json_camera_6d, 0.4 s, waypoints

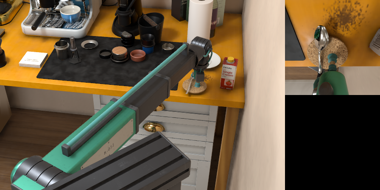R 227 -34 1716, 1 79 62, 100 -5 4, 0. Camera 1043, -1 -79 -61
{"arm": {"position": [0.227, -0.034, 1.716], "rotation": [-0.061, -0.614, 0.787, 0.998, -0.046, 0.042], "gripper": 0.000}}

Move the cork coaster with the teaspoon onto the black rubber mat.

{"arm": {"position": [0.089, -0.077, 1.750], "rotation": [-0.062, -0.613, 0.788, 0.998, -0.045, 0.043], "gripper": 0.000}}
